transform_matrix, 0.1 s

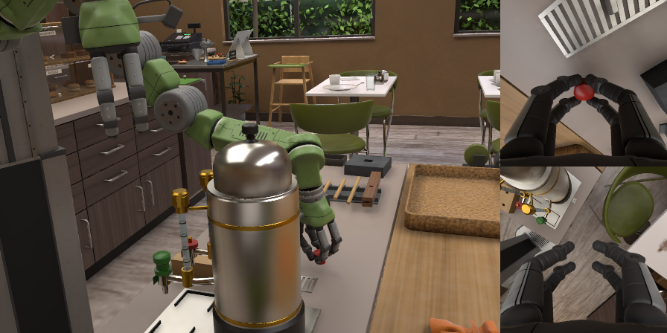R 636 -107 1201, 3 4 -100, 86 -51 1, 26, tips 18 -21 147, 18 21 147, -18 21 147, -18 -21 147. L 558 413 782, 3 17 -98, -99 13 0, 3, tips 19 9 146, 18 -10 146, -18 -11 146, -18 12 146. Base. Camera 1197 -458 1331, -67 68 -29, 73 69 -5
right matrix: 0.512 0.859 0.031 0.636 0.858 -0.513 0.037 -0.107 0.048 0.008 -0.999 1.201; gripper: 0.026; thumb: 0.018 -0.021 0.147; index: 0.018 0.021 0.147; middle: -0.018 0.021 0.147; ring: -0.018 -0.021 0.147
left matrix: -0.123 -0.992 0.026 0.558 -0.977 0.126 0.171 0.413 -0.173 -0.005 -0.985 0.782; gripper: 0.003; thumb: 0.019 0.009 0.146; index: 0.018 -0.010 0.146; middle: -0.018 -0.011 0.146; ring: -0.018 0.012 0.146
base: 0.000 0.000 0.000

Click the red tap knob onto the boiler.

right matrix: 0.512 0.859 0.032 0.636 0.858 -0.513 0.037 -0.107 0.049 0.008 -0.999 1.201
left matrix: -0.167 -0.985 0.035 0.547 -0.967 0.171 0.192 0.395 -0.195 -0.002 -0.981 0.812; gripper: 0.000; thumb: 0.018 0.000 0.141; index: 0.018 0.007 0.138; middle: -0.018 0.005 0.139; ring: -0.018 -0.004 0.138
